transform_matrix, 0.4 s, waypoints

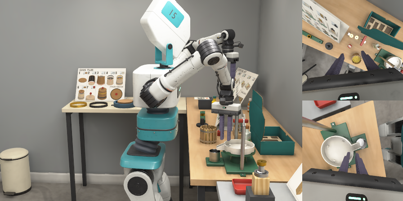R 372 -73 122, 1 -1 -100, -93 38 -2, 22. L 394 305 330, 2 3 -100, 62 -78 -1, 70. Base. Camera 277 -1752 679, -15 96 -22, 99 15 -1
right matrix: -0.376 -0.926 0.011 0.372 -0.926 0.376 -0.013 -0.073 0.008 -0.015 -1.000 0.122; gripper: 0.022
left matrix: 0.784 0.620 0.025 0.394 0.620 -0.784 0.030 0.305 0.038 -0.008 -0.999 0.330; gripper: 0.070
base: 0.000 0.000 0.000

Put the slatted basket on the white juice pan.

right matrix: -0.375 -0.927 -0.002 0.376 -0.927 0.375 -0.011 -0.122 0.011 -0.002 -1.000 0.183
left matrix: 0.352 0.935 0.049 0.357 0.927 -0.355 0.122 0.249 0.131 0.002 -0.991 0.265; gripper: 0.111
